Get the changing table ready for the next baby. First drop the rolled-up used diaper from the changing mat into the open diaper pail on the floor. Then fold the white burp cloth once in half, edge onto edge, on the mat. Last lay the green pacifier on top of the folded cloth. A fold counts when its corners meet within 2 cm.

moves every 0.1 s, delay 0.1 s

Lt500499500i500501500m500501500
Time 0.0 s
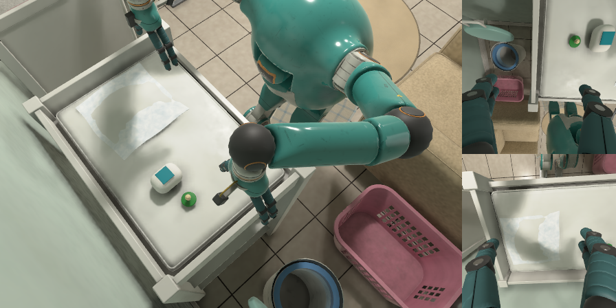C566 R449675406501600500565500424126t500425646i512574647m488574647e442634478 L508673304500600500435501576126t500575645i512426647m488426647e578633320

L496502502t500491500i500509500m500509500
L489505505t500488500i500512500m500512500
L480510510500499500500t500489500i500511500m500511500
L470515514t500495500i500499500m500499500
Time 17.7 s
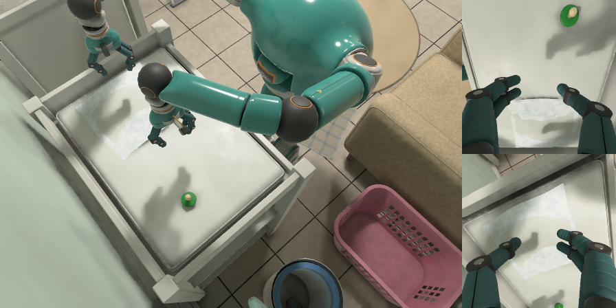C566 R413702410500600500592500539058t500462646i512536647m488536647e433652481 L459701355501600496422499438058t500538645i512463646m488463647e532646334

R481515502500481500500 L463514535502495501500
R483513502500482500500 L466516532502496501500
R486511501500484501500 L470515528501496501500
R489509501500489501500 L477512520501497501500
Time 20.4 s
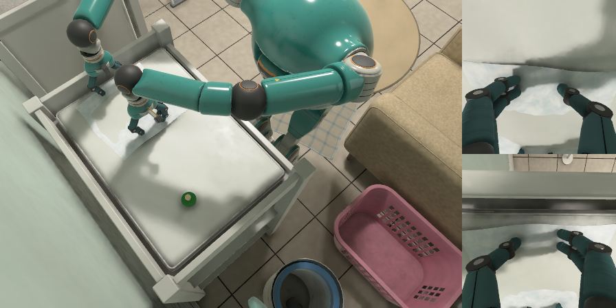C566 R401728413501600501572499570057t500462645i512536646m488536646e429663481 L438728377501600501428501431058t500538645i512463646m488463646e509665357

Rt500505500i500495500m500495500 Lt500495500i500505500m500505500
Rt500505500i500495500m500495500 Li500505500m500505500
Rt500505500m500495500 L500504500501500499500t500495500
R499504500501500499500t500505500i500496500m500495500 Li500504500m500504500
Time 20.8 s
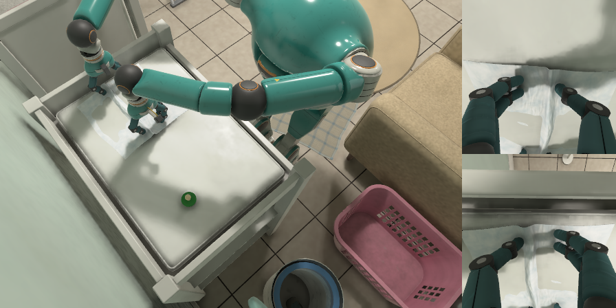C566 R402728413501600501572499570046t500467645i512531646m488531647e429663481 L438728377501600501428501431048t500534645i512469646m488468646e509665357

Rt500505500i500496500m500495500 Lt500496500i500504500m500504500
Rt500505500i500496500m500495500 L500504500t500496500i500504500m500504500
Rt500505500i500496500m500495500 Li500504500m500504500
Rt500505500i500496500m500495500 Lt500496501i500504501m500504501
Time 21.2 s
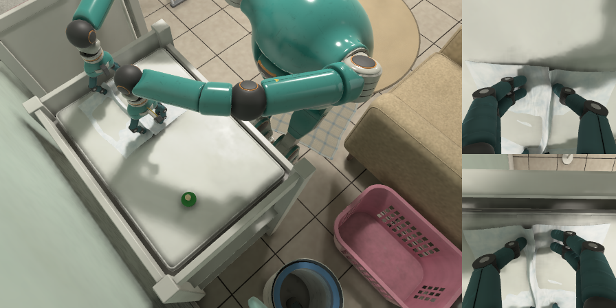C566 R401728412501600501572499570037t500472645i512526646m488525646e429663480 L437728377501600501428501431040t500530645i512473646m488473646e509666357

Rt500505500i500496500m500495500 Li500504501m500504501
R500504501501500498500t500504500i500496500m500495500 L500504500501500498500t500496500i500504500m500504500
Rt500504500i500496500m500495500 Lt500495500i500505500m500506500
Rt500504500i500496500m500495500 Lt500495500i500505500m500506500
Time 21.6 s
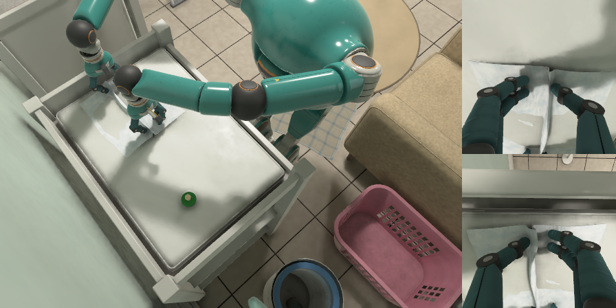C566 R401728412501600501572498570026t500478645i512521646m488520646e429663480 L437727377501600501428502431033t500527645i512477647m488477647e509666358

R500504501502500499500i500496500m500495500 L501505501501500499500i500505500m500505500
Rt500503501i500496501m500495500 L501505501502500498500t500496501i500505500m500505500
R500504501502501498500t500503501i500496501m500495500 Lt500496501i500505500m500505500
Rt500503501i500496500m500495500 Lt500496500i500505500m500505500
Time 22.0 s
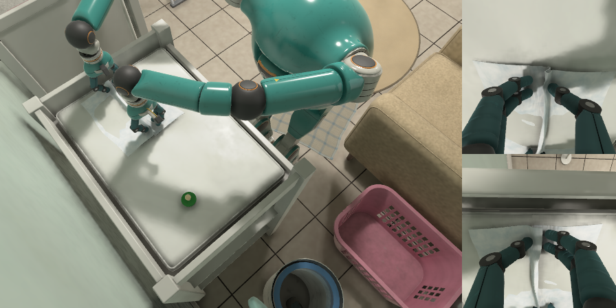C566 R401728412502600502572497570017t500482645i512517646m488514647e429663480 L437728377502600502428503430022t500522645i512483647m488483647e509666358

Rt500504501i500495500m500495500 Lt500495500i500505500m500505500
Rt500504501i500495500m500495500 L501505501501501498500i500505500m500505500
Rt500504500i500495500m500495500 Lt500496501i500505500m500505500
Rt500504500i500494500m500495500 L500505501501500499500t500497501i500505500m500505500
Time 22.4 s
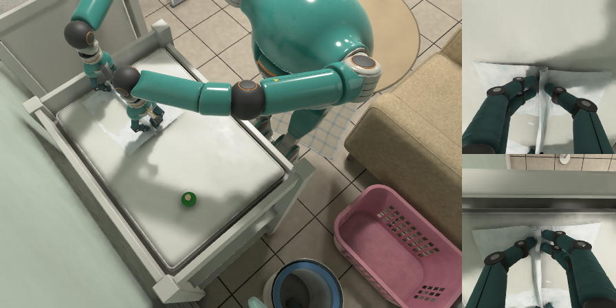C566 R401728412503600503572496569006t500487645i512512647m488509647e429663479 L437728377503600503428504431010t500516645i512489647m488489647e509666358

Rt500504501i500494500m500494500 Lt500497501i500505500m500505500
R499505501t500502500i500494499m500494499 Lt500496501i500505500m500505500
Rt500499500i500494499m500494499 Lt500496501i500505500m500506500
Ri500494500 Lt500496500i500505500m500505500
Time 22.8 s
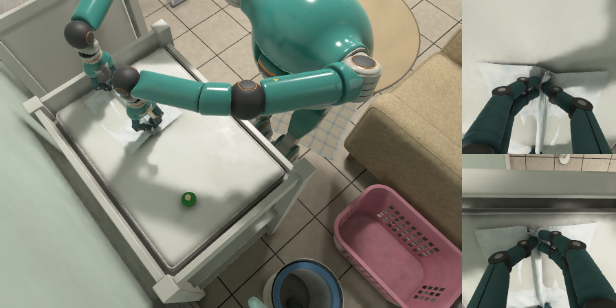C566 R402728412503600503572496569000t500490646i512507647m488505648e429663479 L437727377503600503428504431000t500512645i512494647m488495647e509667358

Rt500503499i500498499m500497498 Lt500497499i500503499m500504499
Rt500508497i500495497m500494497 Lt500491496i500508496m500508496
Rt500513494i500492495m500490495 Lt500486493i500511494m500511494
Rt500514494i500490495m500489495 Lt500485494i500511495m500512495
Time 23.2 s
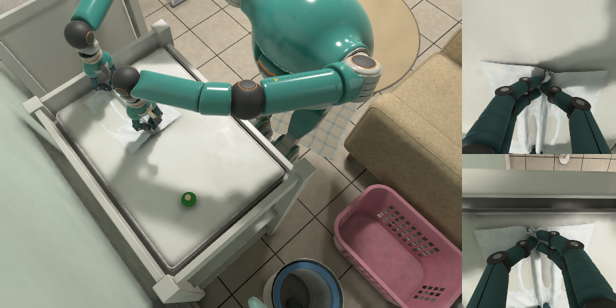C566 R402728412503600503572496569000t500489645i512504647m488503647e429664479 L437727377503600503428504431000t500511646i512497647m488497647e509667358

Lt500486494m500511495
Ri500491496
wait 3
R498496501500500501500 L500497499499500500500
R498487500499500502500 L499488498499500502500
R497475499498500503500 L498475496498500504500
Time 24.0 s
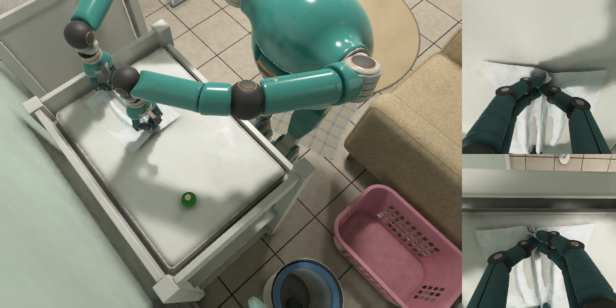C566 R401728413503600503572496569000t500491645i512504646m488503647e429663479 L438727377503600503428504431000t500510645i512498646m488497647e509666358

R496468498497500504500 L498468495497500504500
R493464495496500505500e504485500 L495464493497500505500
R490464492496500505500e504485496 L492464491497500506500
R488462489496500505500e504487493 L489462488497500506500
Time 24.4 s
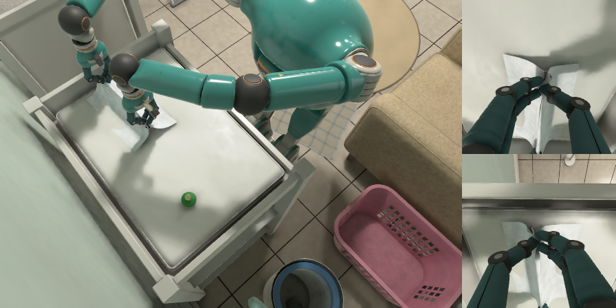C566 R399715411497600498572504569000t500491645i512504646m488504647e431659481 L436714375496600499428497431000t500510645i512498646m488497647e511659358

R488463489496500506500e504488493 L488462487497500506500
R493470494496500505500 L493470493497500505500
R500481501497500503500 L501481501497500503500
R509500510 L510500509
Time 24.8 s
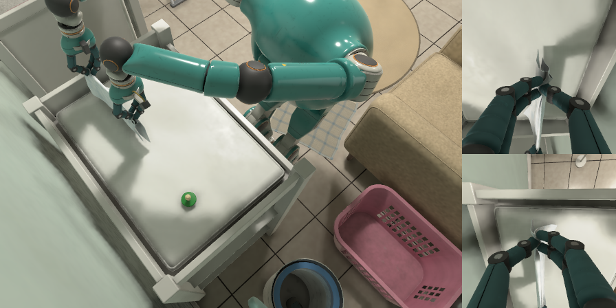C566 R395699407489599492571513569000t500491645i512504646m488504647e432653478 L431699370488599495428488431000t500510645i512498646m488497647e512653362

R516516517501500499500 L517516515501500498500
R519524519503500497500 L520523519502499497500
R520525520503500497500 L520524520502499496500
R520524520502500497500 L520524519502500496500e505500490
